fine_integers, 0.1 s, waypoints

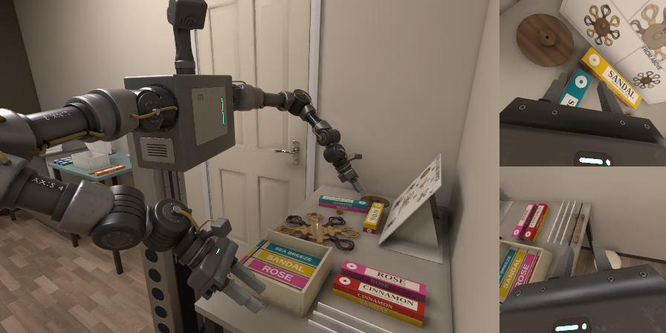R 433 -417 1049, 76 14 -64, 18 -98 0, 36. L 612 446 931, 59 0 -81, 26 -95 19, 58. Base. Camera 584 -793 1423, -36 88 -30, 93 37 -4
43327,-41718,104937,-27623,-2559,-12978,3565,61233,44569,93132,28576,4780,9265,5807,0,0,0

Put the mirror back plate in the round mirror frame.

43386,-41763,104901,-27632,-2556,-12975,3565,66284,54018,92681,28182,712,13499,6107,-12,0,11
